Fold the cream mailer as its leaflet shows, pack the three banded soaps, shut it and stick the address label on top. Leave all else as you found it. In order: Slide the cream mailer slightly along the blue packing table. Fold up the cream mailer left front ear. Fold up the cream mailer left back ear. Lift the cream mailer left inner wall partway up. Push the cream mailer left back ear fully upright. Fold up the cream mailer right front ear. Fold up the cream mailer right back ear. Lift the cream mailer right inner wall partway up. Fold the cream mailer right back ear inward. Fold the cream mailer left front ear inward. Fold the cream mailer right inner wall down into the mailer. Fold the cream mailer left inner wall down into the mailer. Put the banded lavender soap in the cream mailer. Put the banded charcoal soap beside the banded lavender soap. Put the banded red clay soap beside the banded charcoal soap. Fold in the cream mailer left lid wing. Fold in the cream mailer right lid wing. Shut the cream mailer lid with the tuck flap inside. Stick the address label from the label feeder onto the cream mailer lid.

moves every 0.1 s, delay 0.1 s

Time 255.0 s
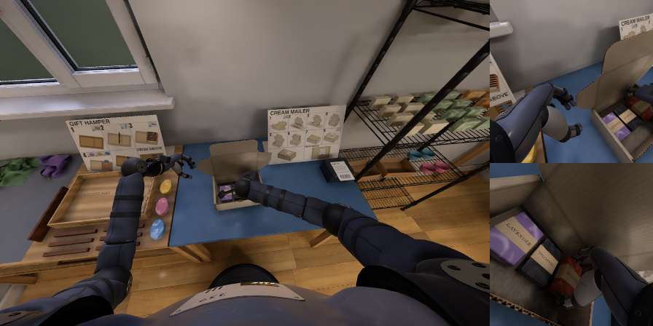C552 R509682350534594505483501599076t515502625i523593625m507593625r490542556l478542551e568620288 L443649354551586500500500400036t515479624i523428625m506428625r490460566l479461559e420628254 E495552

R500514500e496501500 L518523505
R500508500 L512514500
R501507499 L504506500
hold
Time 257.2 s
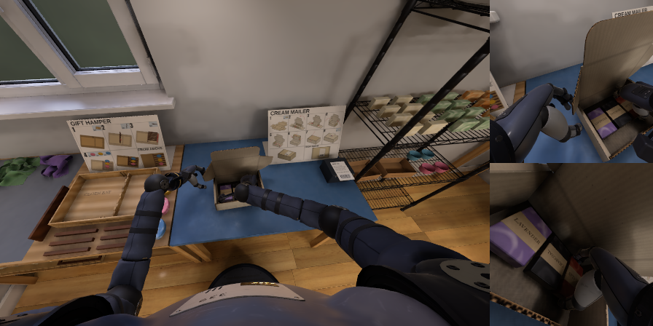C552 R508686352533594508483498599077t512501624i521592625m505593625r490543556l478542551e567620290 L458658345550586508507505400037t515479624i523426625m506428625r490460566l479461559e427634238 E495552

L529503501509489497500i501504500e521505479
L527504505509489498500e524504485
L524504510509489499500e525503490
L521504513509490500500e524502495
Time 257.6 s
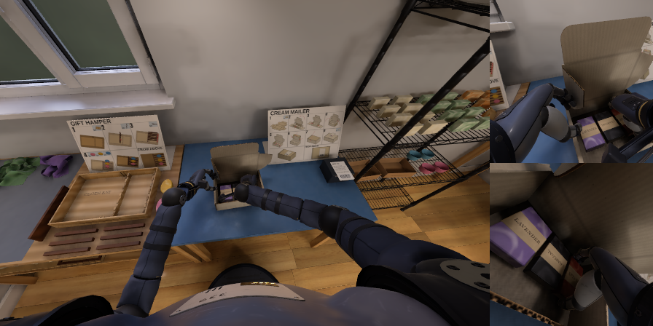C552 R508686352533594508483498599076t512501624i521592625m505593625r490543556l478542551e567620290 L469659346550582527524518404035t515479624i524430625m506428625r490460566l479461559e436635231 E495552

Rt504528499 L517503515507493500500i501498501e518502502
L513502515504496500500e510501507
L507501517502497500500i500497501e499500513
L505501517i500497500e492499516
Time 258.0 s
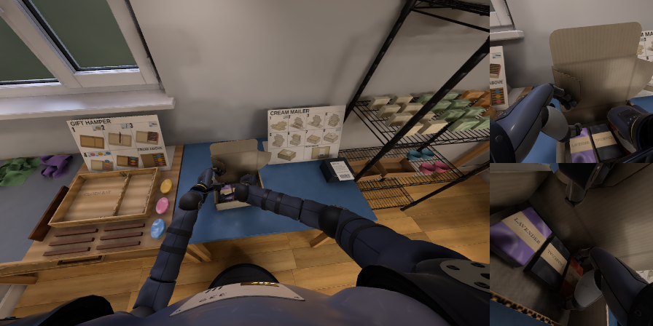C552 R508686352533594508483498599077t512501624i521592625m505593625r490543556l478542551e567620290 L475659351547579539532526409035t515479624i524430626m506428625r490460566l479461559e441636233 E495552

L502502516i500497500e490499517
L501502515e492498515
L500502512i499500500m501497501e492498512
L500501509e492498509
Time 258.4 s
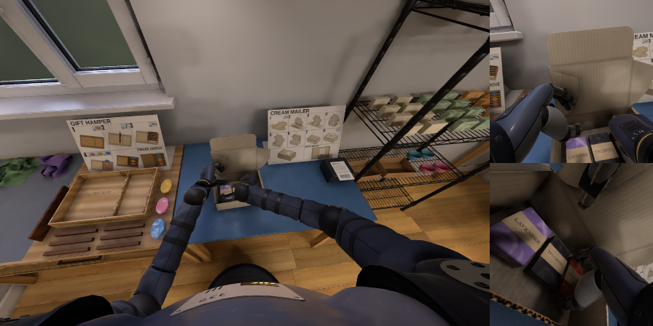C552 R508686352533594508483498599077t512501624i521592625m505593625r490543556l478542551e567620290 L475659357546579540533526409036t515479624i524427626m506430625r490460566l479461559e437635239 E495552

L500501506m501496501e495499505
Le498500503
Lm501495501
hold
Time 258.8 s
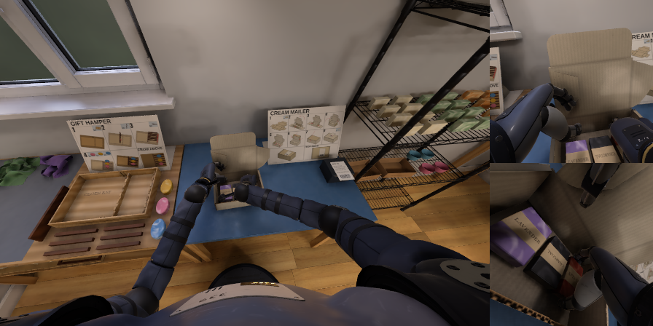C552 R508686352533594508483497599077t512501624i521592625m505593625r490543556l478542551e567620290 L475659358546579540534526410035t515479624i523427626m506430625r490460566l479461559e436635241 E495552

R503510499t503521500i501490501m501491500 L499501500m501494501
R503506499t501507500i500497500m500497500 L496501486499502500500e481498489
R503501499t500499500i500501500m500501500 L490500471497504500500m500494501e465496481
R502499500t500498500i500502500m500502500 L479499470492510500500
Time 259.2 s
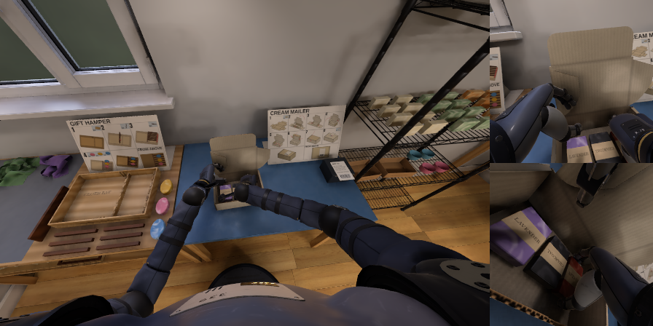C552 R508686351533594507483499599079t512501624i521594625m505594625r490543556l478542551e567620289 L473659351547580538531525408038t515479624i523428626m507425626r490460566l479461559e429634235 E495552

Rt499496500i500502500m500503500 L470498479487516500500m499499500
R501498500t499496500i500504500m500504500 L463497491484519502500m499503499
R500497500t501492500i501505501m500508500r500498503l500500503 L461496497485519503500t500504500i501496499m500500499
R500487501t502494500m501505500r500497504l500499503 L471495483492516505500
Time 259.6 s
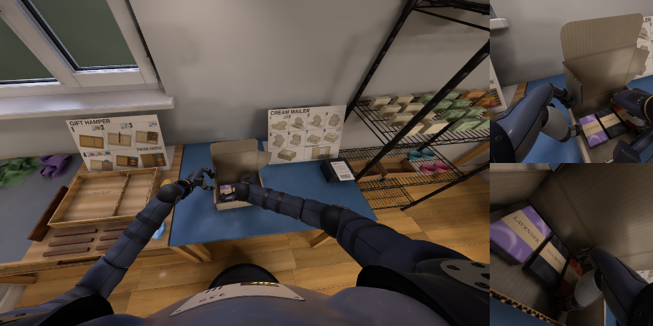C552 R509685350534594506483500599090t512494624i522598625m505599625r490543557l478542552e568620289 L460658344551586509508507400038t515480624i523427626m506425625r490460566l479461559e400621243 E495552

R501476500t503506501i502493501m501494501r500498509l501498508 L487496465500514507500t500503500
R501465497t502513501i502488500m501487500 L509498461505519512500
R503460494500500501500t502512500m500488500e513492507 L526499471507527517500
R511458495498499505500t501510500i500491500m500488500r500500502e526489504 L544501492507534520500
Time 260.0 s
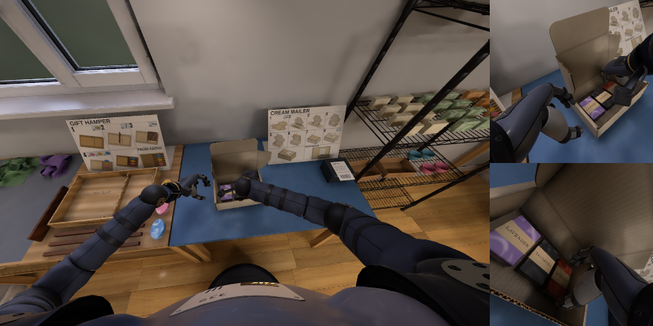C552 R509672350533594507483499599072t515503625i524589626m506590625r490540565l479539559e572618292 L461657331536593501478510403044t515483624i524424625m507423625r490460566l479461559e391615242 E495552

R523461497496497512500t500510500i500489500m500488500e543487497 L556504509507538522500
R541472500494495522500t500512500i500489500m500488500e567484483 L559507517507539523500
R555483500492493530500t500510500i500489500m500489500e583476471 L552512517506536521500
R556485502491493533500t500509500i500495500m500495500e579467467 L533523518504523513500
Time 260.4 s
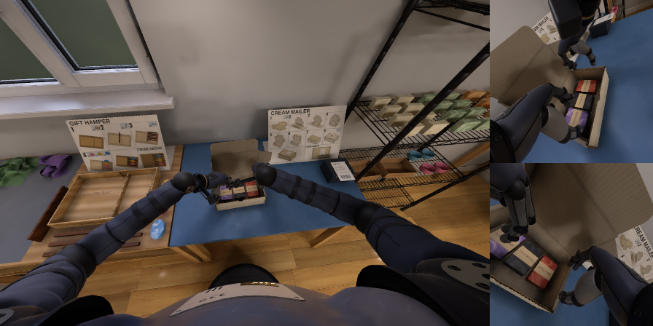C552 R523660348505600500476501597046t515515625i524576626m506576625r490540566l479539560e597610285 L482661335504600499428502430044t515483624i524424625m507423625r490460566l479461559e403615266 E495552

R550484504492493532500t500500499m500499500e565461471 L514534520
R540480513493495529500t501509499i499494499m500494499r500500498l500500499 L501537518
R530475524492497526500t500502500i500497500m500498500r500500499l500499500e525473494 L497532515
R521473535493498522500t501511499i499494499m500494499r500500498l500500499e504490505 L497526512
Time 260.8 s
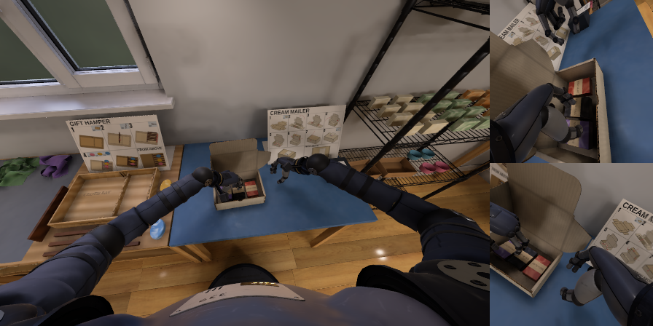C552 R538651353465593487467501594034t516522624i523570625m506571625r490540565l479539559e617596278 L486675343500600500423500436044t515483624i524424625m507423625r490460566l479461559e412616273 E495552

R511482545496499514500t499499500i500502500m500502500r500500501l500500501 L499519506
R498495547499500507500 L500514501
R485511537 L499512500
R477524521 L498511500500500500500
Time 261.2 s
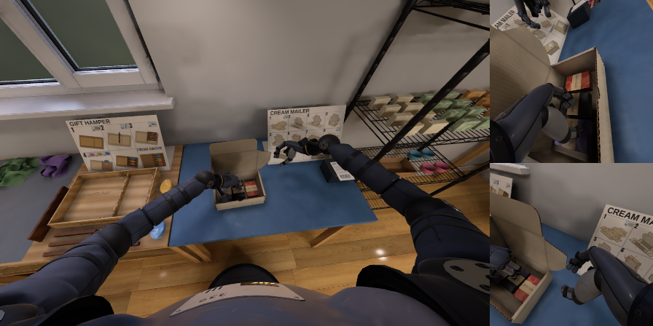C552 R538648371453586483466500594035t515522624i523572625m506572625r490540566l479539560e608599287 L486680345500600500423500436045t516484624i524424625m507423625r490460566l479461559e414617273 E495552

R478528506
R484523500 L498511498i500500501
R492514499 Lt498499501m499500501
Lt498498501
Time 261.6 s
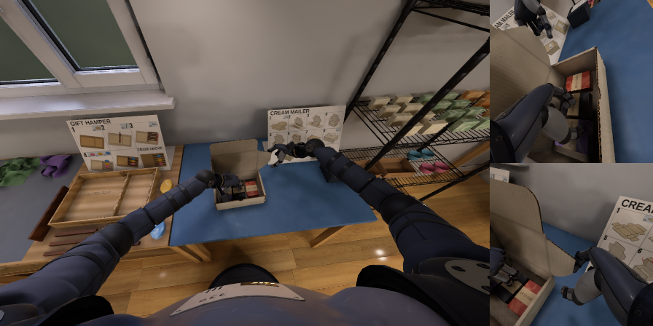C552 R531657372453587483466500594036t515521624i523572625m506573625r490540566l479539560e601604290 L486680346500600500423500436045t516485624i524425625m507424625r490460566l479461559e414617274 E495552

hold
Lt498497500i500498500
Lt498497500
hold
R500502503
Li499498500
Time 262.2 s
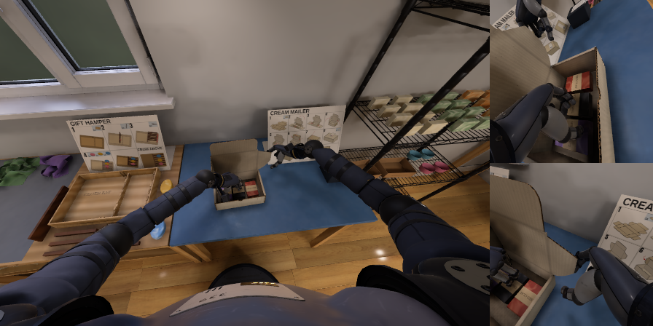C552 R531657372453587484466500594036t515521624i523572625m506573625r490540566l479539560e601604290 L486680346500600500423500436045t516484625i524424625m506423625r490460566l479461559e414617274 E495552

Lt498496499m501500500
R500501502
Li500499500
Lt498496500
R500501499 L497512499
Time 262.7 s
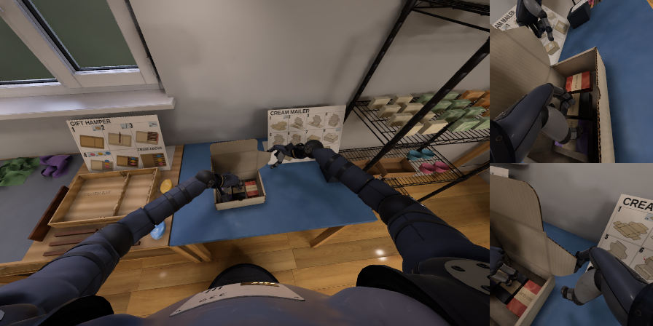C552 R531657373453587484466500594036t515521624i523572625m506573625r490540566l479539560e601604290 L486680346500600500423500436045t515484624i523423625m506423625r490460566l479461559e414617274 E495552

R501502495499499500500 L498514499t497495501i500500501m500501501
R502502489 Lt497495500
R502502484 Lm500500501
R499502480 Lt497494500i501499500
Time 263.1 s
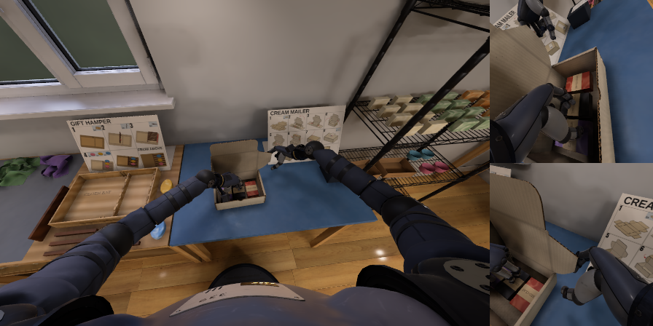C552 R532657369453587483466500594037t515521624i523573625m506573625r490540566l479539560e604604287 L486680346500600500423500436045t515485625i523424626m506424625r490460566l479461559e415617274 E495552

R495502479i501499500 L496515498
R490502479501502501500 Lt497493500
R484503480503505502500i501497500
R479503483505508504500i501497500 Lt497492499m500498500
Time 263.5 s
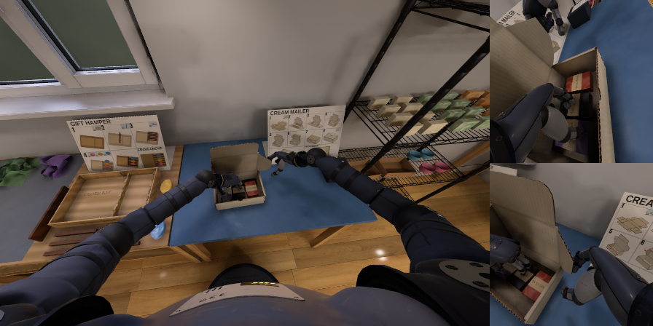C552 R529658360452587486468498595037t515521624i523574625m506573625r490540566l479539560e608605280 L486680346500600500423500436045t515485625i524424626m506425625r490460566l479461559e414617274 E495552

R475504486507510505500i501497500
R473503490508511506500
R473503495508511506500i501497499 Lt497492499
R474503501508511505500
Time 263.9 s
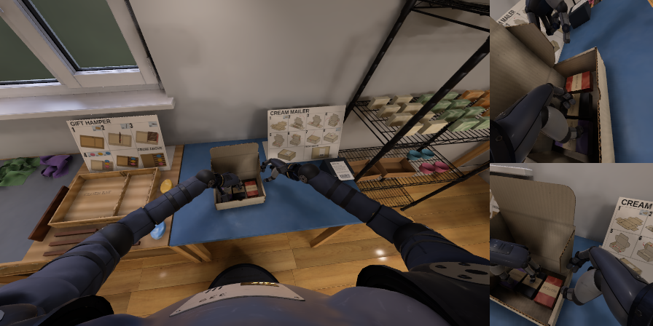C552 R520658355445584502483486598036t515521624i524572625m506573625r490540566l479539560e603616270 L486680346500600500423500436045t515484625i524423625m507424625r490460566l479461559e414617274 E495552

R476504505508510504500 Lt497492499
R479504508507509502500i500501500
R483504510505506501500i500502501
R487503513502504501500i500503501e481508502 Li500501500
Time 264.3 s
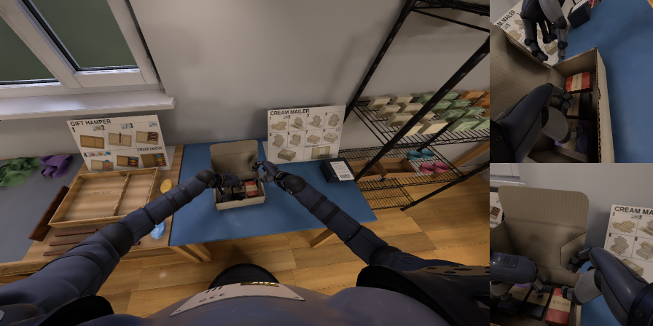C552 R511659356443580519498476597035t515521624i524569624m506573625r490540566l479539560e589627262 L486680346500600500423500436045t515483624i524423625m507423625r490460566l479461559e415617274 E495552

R490502515i500504501e488503509
R492502516 Lm499499501
R493502515i500503501m500501501
R495502513i500501500 Li500502500m500499501
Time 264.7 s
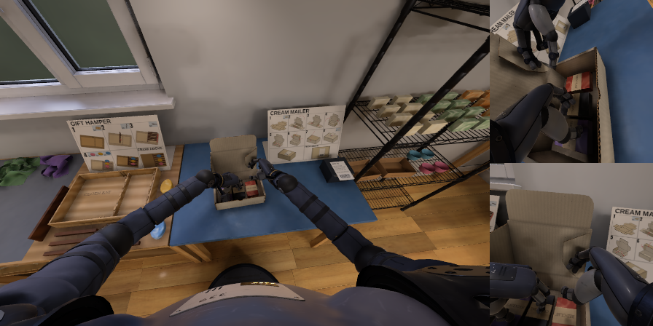C552 R507659361442579521500474597036t515521624i524573625m506571625r490540566l479539560e585627266 L486680346500600500423500436045t515483624i524423625m506423625r490460566l479461559e414617274 E495552

R496502510i500499500
R497502507m501503501
Rm501504501 Lt498492500
hold
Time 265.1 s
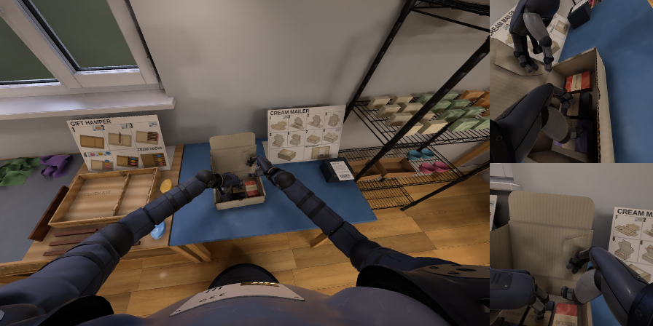C552 R506659364443579521500474597035t515521624i524572626m506570625r490540566l479539560e584627268 L486680346500600500423500436044t515483624i524423625m506423625r490460566l479461559e414617274 E495552

Rm501505501 Li500502500
hold
R505501494500499500500m501505501 Lm500500501
R514501479499498500500m500505501
R525500477495493498500m500504500
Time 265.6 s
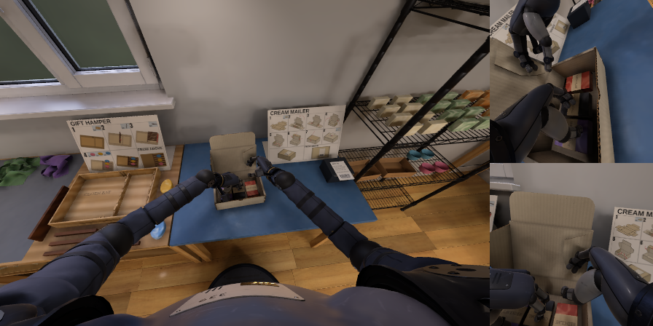C552 R508659361442579521500474597037t515521624i524572626m507573626r490540566l479539560e588627264 L486680346500600500423500436043t515483625i524424625m506423625r490460566l479461559e415617274 E495552

R532499486489486496500 Lt498493499
R536499501486482494500m500498499 L498512499
R537499512486482492500 L497508500i500499500
R535492515489486493500t500504500i500497500m500495500 L497503500
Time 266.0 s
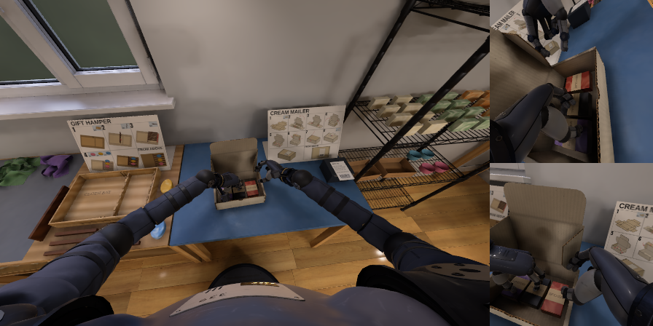C552 R521658355446584498479489597037t515521624i524572626m507575625r490540566l479539560e608608277 L486680346500600500423500436042t514481624i524425625m506423625r490460566l479461559e414617274 E495552

R528477508492492496500m500495500 L497498499t499496499i500498500
R518463502497497498500t500501500i500498500m500499500 L498489498500499500500t501506500i500494500m500494500
R505452502502501500500t501508499i499495499m499496499r500500499l500500498 L500472496t502514501i500491500m500489500
R494447506506503501500t500501500i500498500m500499500r499500500l500500499 L502460490501501501500t502514501i500492500m500492499
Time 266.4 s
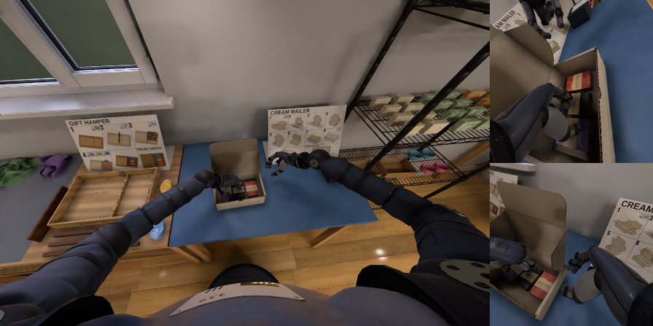C552 R531647357452586486470498595031t515524624i524569626m507571625r490540566l479539560e615596281 L486677344500600500423500436043t514479624i524421625m506421626r490460566l479461559e412616273 E495552

R487446509507504502500t501507499i500495499m500495499r500500499l500500499 L502458479504504503500t501510500
R481448511507504502500t500497500i500502500m500500501r500500501l500500501 L504467466509509505500
R472455512506504501500i500502500 L506484452514515508500t500502500
R463462513504504500500t499496501 L507501444518520510500
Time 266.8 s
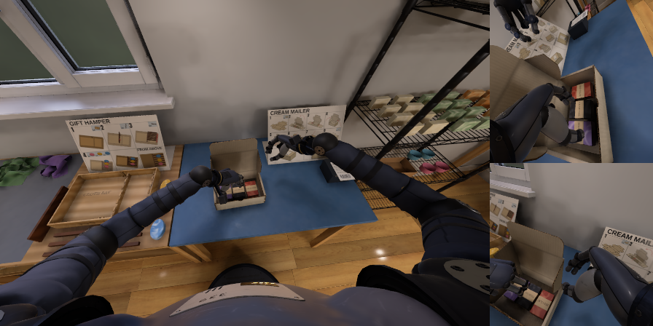C552 R525625362449586498475488596024t515528624i524566625m506568625r490540566l478539559e613595285 L487661334495599510418502443062t515491624i524415625m506414625r490460566l479461559e404615267 E495552

R455468514503504499500t500498501m500501500 L506515444520523511500
R453478514503504498500 L504526458521525509500
R456493513502504498500 L500539484519526507500
R466507510502503499500 L496543507515522504500
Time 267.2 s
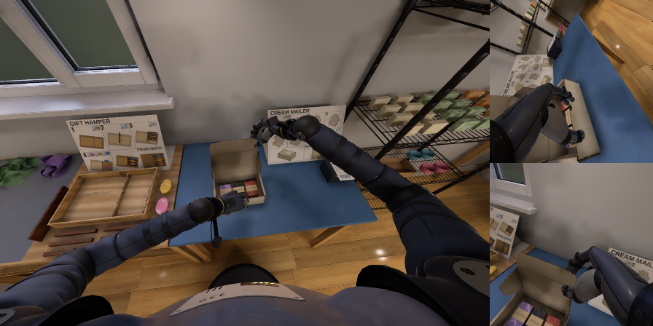C552 R506613368450587505481484597029t515525625i524568625m506569626r490540566l478539560e597598298 L489668316490590542403501475062t515492624i524415625m506414625r490460566l479461559e399617257 E495552

R482520506 L495532521509513502500
R496524502 L496517522
R502515499 L499506512
hold
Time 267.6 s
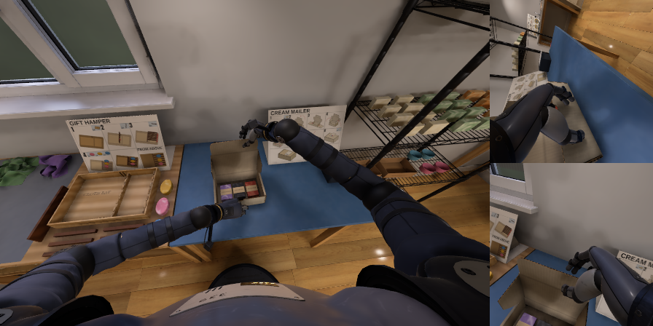C552 R500620370451587507483483597029t515525625i524568625m506569625r490540566l478539560e592602297 L488679323495585553400499491062t515492624i524415625m506414625r490460566l479461559e399615260 E495552

hold
R499500500
L500500501
hold
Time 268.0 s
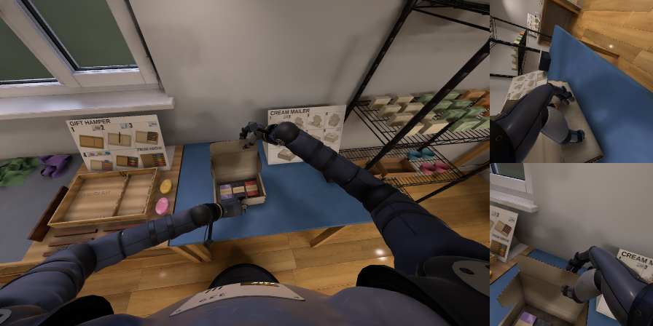C552 R500621370451587507483482597029t515525625i524568625m506569625r490540566l478539560e593603297 L488679323495585553400500491062t515492624i524415625m506414625r490460566l479461559e399615261 E495552

R501500499
L501500500
hold
hold
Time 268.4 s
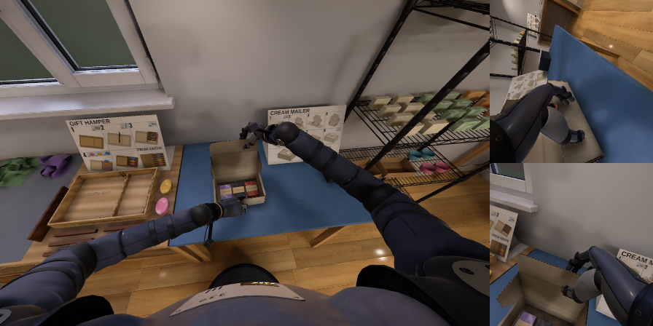C552 R500621369451587507483482597029t515525625i524568625m506569625r490540566l478539560e592603297 L488680324495585553400500491062t515492624i524415625m506414625r490460566l479461559e399615261 E495552

R499500502t500503500i500498500m500497500
R498500503t500506500i500496500m500495500
Ri500496500m500495500
Rt500505500i500496500m500494500
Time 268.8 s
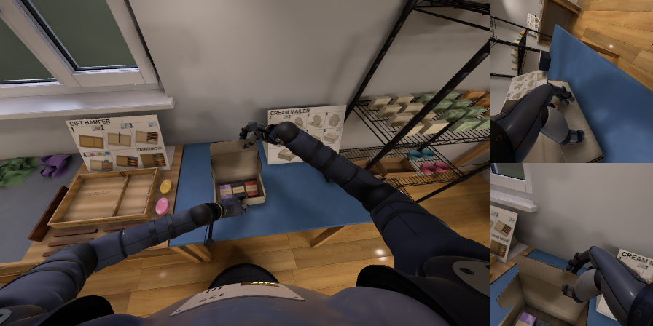C552 R499621370451587507483483597025t515527625i524567625m506567626r490540566l478539560e592602298 L488680324495585553400500491062t515492624i524415625m506414625r490460566l479461559e399615261 E495552

R500500500t500504500i500496500m500494500
Rt500505500i500496500m500494500
Rt500505500i500495500m500494500
Rt500505500i500495500m500494500
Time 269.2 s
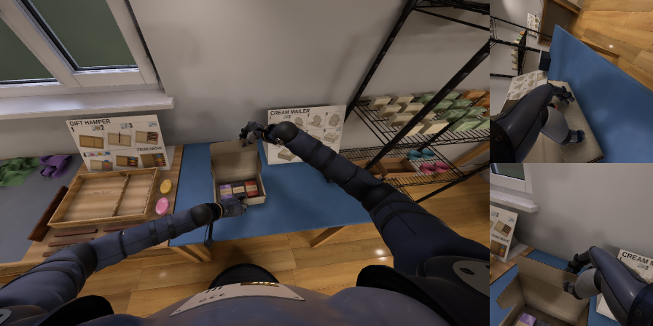C552 R499621370451587507483482597011t515534625i524561625m506559626r490540566l478539560e592602298 L488680324495585553400500491062t515492624i524415625m506414625r490460566l479461559e399615261 E495552

Rt500505500i500495500m500494500
Rt500505500i500495500m500495500
Rt500505500i500495500
Rt500500499i500495500m500499499
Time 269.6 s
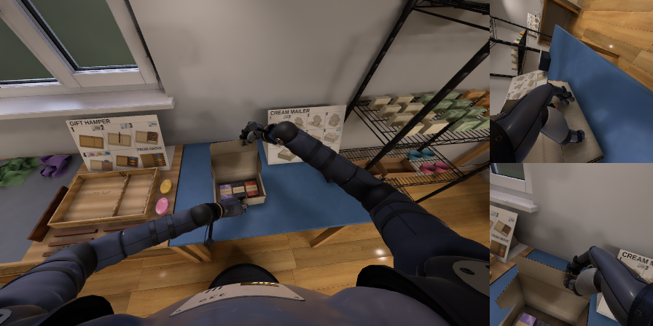C552 R499621370451587507483482597001t515538625i524555626m506553626r490540566l478539560e592602298 L488680324495585553400500491062t515492624i524415625m506414625r490460566l479461559e399615261 E495552

Rt500511496i499496498m499494497r500500499l501500499
Rt502521491i498492496m499490494r500500497l501500497
Rt503529488i497490495m499487493
Rt503527488i497489495r500500497
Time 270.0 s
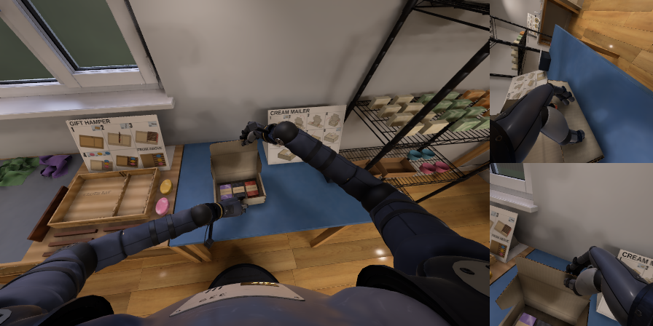C552 R499621370451587507483483597000t515540624i524554625m506552625r490540564l479539558e592603298 L488680324495585553400500491062t515492624i524415625m506414625r490460566l479461559e400615261 E495552

R500500500r500500497l501500498
Rt502525489l501501498
Rr500500497l501500498
R500500499502500500500r500500497l500500498
R501501492511500502500
